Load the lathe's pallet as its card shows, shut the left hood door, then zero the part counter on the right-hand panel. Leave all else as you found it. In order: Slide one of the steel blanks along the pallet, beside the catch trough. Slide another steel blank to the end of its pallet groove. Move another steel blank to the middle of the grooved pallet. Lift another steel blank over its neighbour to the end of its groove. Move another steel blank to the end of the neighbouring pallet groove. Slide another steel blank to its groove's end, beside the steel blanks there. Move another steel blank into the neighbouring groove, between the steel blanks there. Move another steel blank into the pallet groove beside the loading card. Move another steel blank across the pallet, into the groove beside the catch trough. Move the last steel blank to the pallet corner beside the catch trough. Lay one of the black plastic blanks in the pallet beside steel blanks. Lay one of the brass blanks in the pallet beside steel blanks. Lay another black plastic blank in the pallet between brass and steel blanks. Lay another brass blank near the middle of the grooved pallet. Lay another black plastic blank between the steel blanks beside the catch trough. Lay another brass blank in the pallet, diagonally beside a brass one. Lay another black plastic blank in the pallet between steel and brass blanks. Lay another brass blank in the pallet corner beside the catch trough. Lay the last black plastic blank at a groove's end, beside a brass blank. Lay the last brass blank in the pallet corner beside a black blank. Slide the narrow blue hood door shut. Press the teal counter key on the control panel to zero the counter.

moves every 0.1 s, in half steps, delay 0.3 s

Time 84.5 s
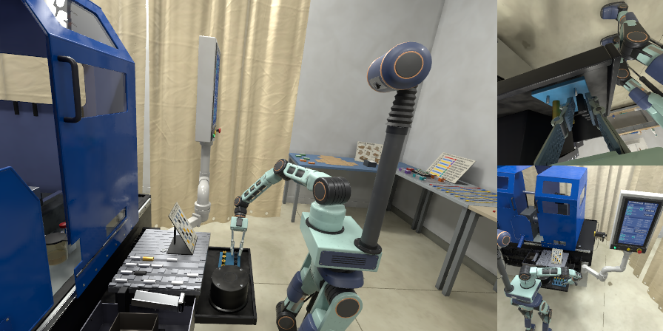C515 R502700535498570429600500498027e554586554

hold
R500500500
hold
hold
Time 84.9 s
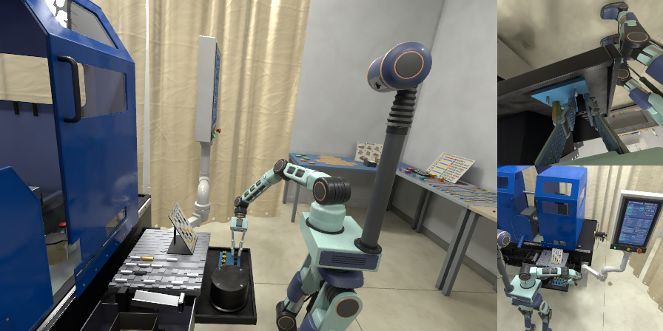C515 R502700535498571429600500498017e554586554

hold
R500498500
R500492500
R500482500
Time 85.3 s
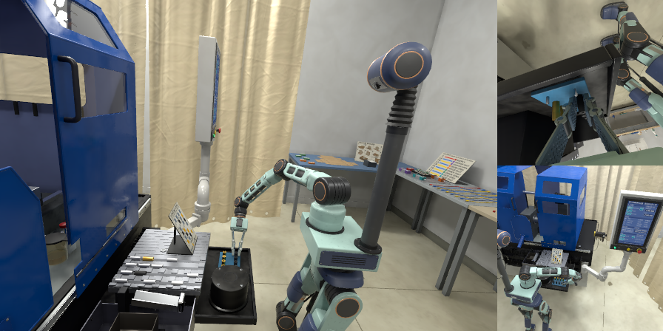C515 R502700535498571429600500498016e554586554

R500470500
R500464500
R500476500
R500492500
